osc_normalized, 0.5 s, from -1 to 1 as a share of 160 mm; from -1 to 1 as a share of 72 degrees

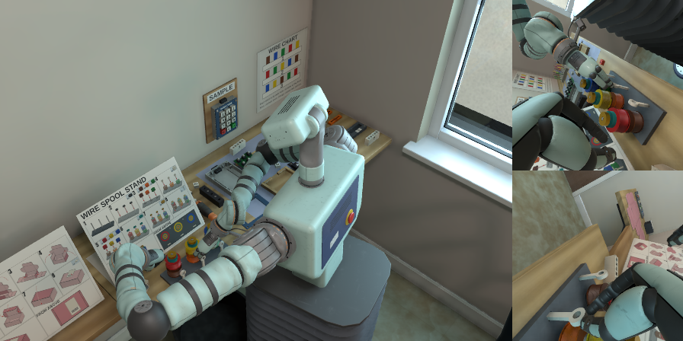R 341 94 79, 37 -8 -93, 22 98 0, 0, tips 12 31 104, 13 48 105, 5 37 62. L 390 270 176, 37 -9 -93, 22 97 0, 1, tips 12 -29 104, 13 -49 105, 5 -36 63. Base. Camera -379 940 1441, 39 -63 -67, -85 -52 0

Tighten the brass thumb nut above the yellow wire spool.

[-0.009, -0.004, 0.031, 0.000, 0.000, 0.000, 0.94, 0.006, -0.007, 0.000, 0.000, 0.000, 0.000, 0.000, 0.000, 0.000, -0.003, -0.001, 0.003, 0.000, 0.000, 0.000, 0.96, 0.000, 0.000, 0.000, 0.000, 0.000, 0.000, 0.000, 0.000, 0.000, 0.000, 0.000, 0.000]
